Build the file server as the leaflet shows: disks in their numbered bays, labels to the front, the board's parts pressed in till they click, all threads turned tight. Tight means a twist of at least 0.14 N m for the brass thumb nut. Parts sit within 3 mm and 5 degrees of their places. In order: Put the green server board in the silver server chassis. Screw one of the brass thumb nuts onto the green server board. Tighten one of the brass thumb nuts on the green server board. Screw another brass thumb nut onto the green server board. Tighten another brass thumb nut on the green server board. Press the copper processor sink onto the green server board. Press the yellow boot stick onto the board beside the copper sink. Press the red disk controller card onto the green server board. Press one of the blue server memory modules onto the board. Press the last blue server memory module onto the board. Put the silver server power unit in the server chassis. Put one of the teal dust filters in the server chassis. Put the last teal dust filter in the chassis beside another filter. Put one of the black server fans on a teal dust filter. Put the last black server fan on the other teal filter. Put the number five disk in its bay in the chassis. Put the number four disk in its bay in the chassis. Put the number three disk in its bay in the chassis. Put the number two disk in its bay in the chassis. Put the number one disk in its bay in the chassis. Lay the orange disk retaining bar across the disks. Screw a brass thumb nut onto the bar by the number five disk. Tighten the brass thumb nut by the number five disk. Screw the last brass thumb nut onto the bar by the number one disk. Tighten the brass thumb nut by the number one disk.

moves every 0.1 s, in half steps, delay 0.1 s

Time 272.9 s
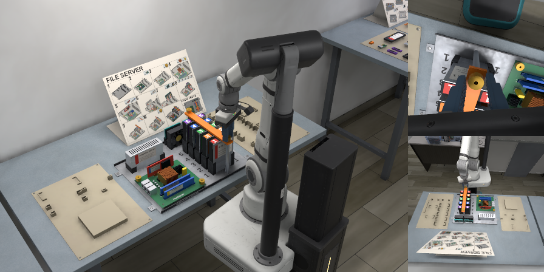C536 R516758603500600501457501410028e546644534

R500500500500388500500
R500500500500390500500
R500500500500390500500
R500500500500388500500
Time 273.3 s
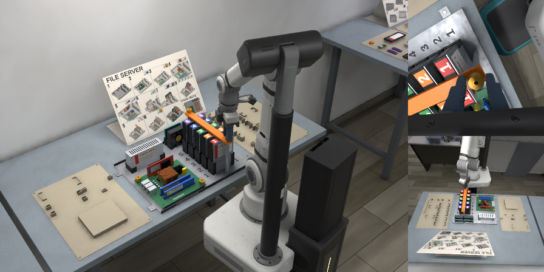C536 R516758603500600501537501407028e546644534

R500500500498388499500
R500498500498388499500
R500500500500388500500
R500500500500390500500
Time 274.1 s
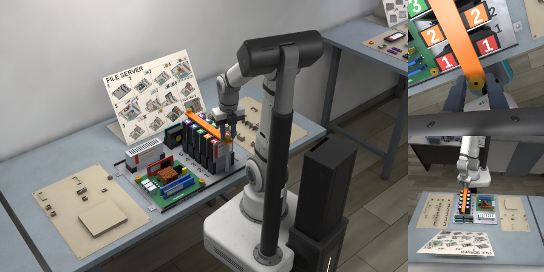C536 R516759603500600501590500545028e546644534

R500498500500388500500
R500500500500390500500
R500500500500390500500
R500500500500396500500
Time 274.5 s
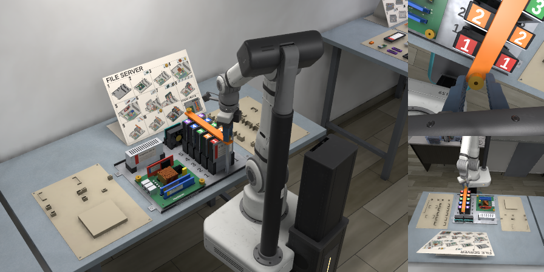C536 R516758603500600501528499596028e546644534

R500500500500434500500
R500500500500476500500
hold
hold
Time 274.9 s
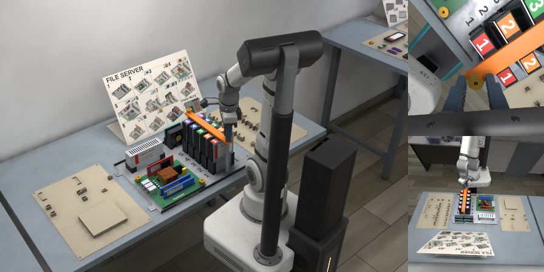C536 R516758603500600501488499599028e546644534

R502500501500538500472
R502500501500574500500
R500500500500588500500
R500500500500590500500
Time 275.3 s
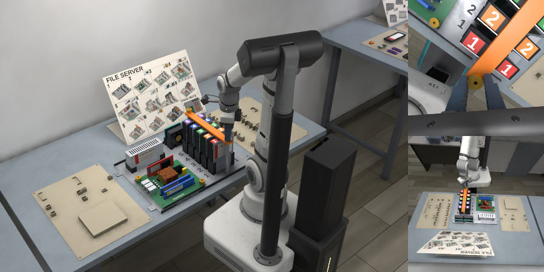C536 R516759603500600501523499597021e546644534

R499500502500590500500
R499500502500590500500
R499500502500590500500
R499498502500590500500
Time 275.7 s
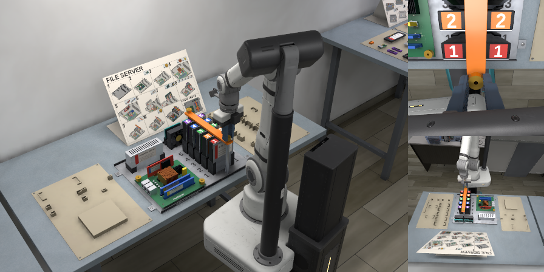C536 R516759603500600501579500562020e546644534

R499498502500590500500
R499498502500588500500
R499498502500580500500
R499498502500572500500
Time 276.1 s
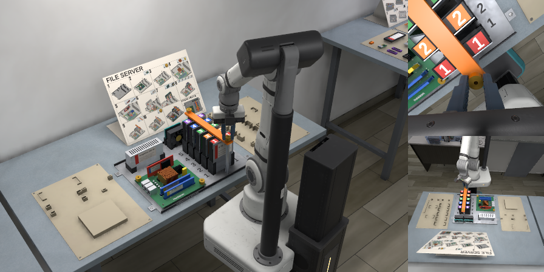C536 R516759603500600501600500501020e546644534

R499498502500566500500
R499498502500566500500
R499498502500566500500
R499498502500566500500
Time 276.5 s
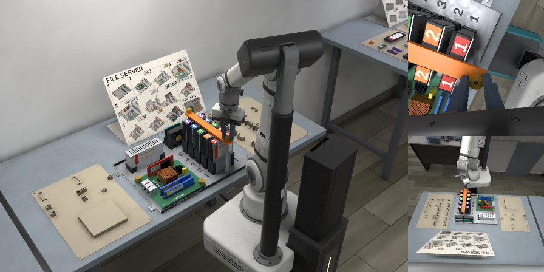C536 R516759603500600501588501453020e546644534

R499498502500566500500
R500498500500566500500
R500498500500566500500
R500498500500566500500
